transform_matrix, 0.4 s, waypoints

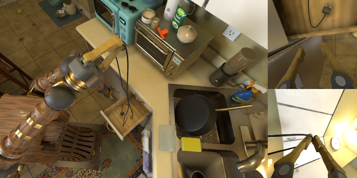R 508 168 1539, 70 55 46, -30 -35 89, 2. L 426 353 767, 33 19 -92, -61 -71 -36, 48. Camera 553 -80 1803, 2 44 -90, 100 7 5
right matrix: -0.649 -0.304 0.697 0.508 0.757 -0.350 0.552 0.168 0.076 0.886 0.458 1.539; gripper: 0.002
left matrix: 0.720 -0.608 0.335 0.426 -0.683 -0.706 0.186 0.353 0.123 -0.363 -0.924 0.767; gripper: 0.048

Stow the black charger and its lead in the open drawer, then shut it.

right matrix: -0.669 -0.301 0.679 0.511 0.739 -0.365 0.566 0.186 0.077 0.881 0.467 1.528; gripper: 0.000
left matrix: 0.721 -0.605 0.338 0.425 -0.683 -0.703 0.198 0.354 0.117 -0.374 -0.920 0.767
